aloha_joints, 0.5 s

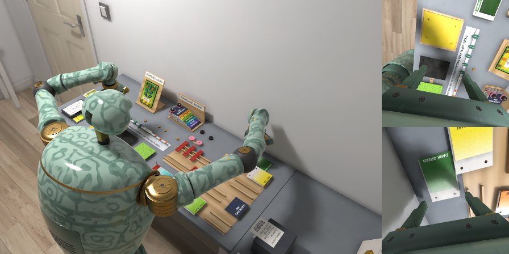R joints 105 34 -100 52 -114 100 -92, 663 -333 37, -1 -1 -100, -98 18 1, 92. L joints 108 64 -78 116 144 -129 0, 463 306 161, 1 0 -100, 99 -16 1, 88. Torso joints 209. Base. Camera -339 -621 1096, 63 39 -67, 53 -85 0
[1.891, 1.123, -1.369, 2.024, 2.518, -2.251, 0.001, 0.80, 1.829, 0.592, -1.754, 0.913, -1.993, 1.739, -1.614, 0.84, 0.209, 0.000, 0.000, 0.000]

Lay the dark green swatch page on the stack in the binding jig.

[1.890, 1.123, -1.369, 2.023, 2.518, -2.251, 0.000, 0.80, 1.812, 0.581, -1.752, 0.894, -1.991, 1.724, -1.616, 0.76, 0.209, 0.000, 0.000, 0.000]
